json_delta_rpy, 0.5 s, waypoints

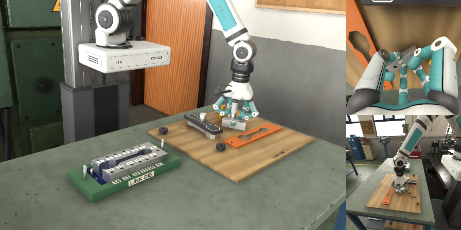R 536 205 37, 0 0 -100, -46 89 0, 22, tips 0 -19 147, 26 -8 108, 11 16 148, -11 16 146, -25 -9 108. Base. Camera 1150 -684 457, -68 64 -36, 67 74 6

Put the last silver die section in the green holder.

{"arm": {"position": {"x": 0.3, "y": -3.0, "z": 17.3}, "rotation": {"roll": -0.1, "pitch": -0.3, "yaw": -0.8}, "grip": 0.05, "thumb": {"thumb_x": 0.0, "thumb_y": 9.4, "thumb_z": -6.6}, "index": {"index_x": 0.0, "index_y": 0.1, "index_z": 0.4}, "middle": {"middle_x": -3.7, "middle_y": -9.5, "middle_z": -5.7}, "ring": {"ring_x": 4.7, "ring_y": -9.4, "ring_z": -5.5}, "little": {"little_x": 0.0, "little_y": 0.0, "little_z": 0.4}}, "base": {"forward": 0.1, "left": -0.1, "turn_left": 0.0}}
